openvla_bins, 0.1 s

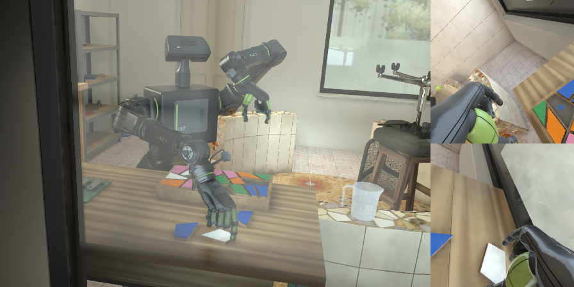R 16 233 1107, -5 96 28, 66 25 -71, 53, tips 15 0 125, 16 93 126, 7 44 74, -10 40 66, -21 39 59. L 149 -88 1472, -3 96 27, -97 -9 21, 40, tips 15 -9 124, 15 -84 125, 6 -43 74, -10 -40 66, -21 -40 59. Base. Camera 559, 5 -96 -28

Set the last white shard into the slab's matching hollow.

128 128 128 127 129 128 140 128 128 128 128 128 128 128 128 128 128 128 128 128 128 128 128 128 128 128 128 128 108 128 128 128 128 128 128 128 128 128 128 128 128 128 128 128 128 128 128
